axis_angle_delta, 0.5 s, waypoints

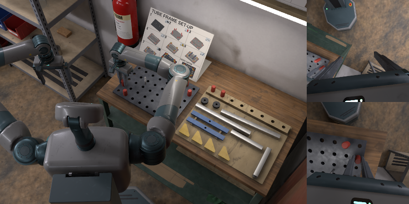R 646 -76 59, 0 0 -100, 59 81 0, 23. L 524 238 237, 0 0 -100, 0 100 0, 128. Base. Camera -490 -259 1510, 57 1 -82, -2 -100 -2

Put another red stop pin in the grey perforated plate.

right position: 0.0 0.0 0.2; rotation: -0.65 0.76 0.00 0.1; gripper: 3.5
left position: 0.0 0.0 0.0; rotation: 0.60 -0.80 0.00 0.1
base: 0.0 0.0 0.0
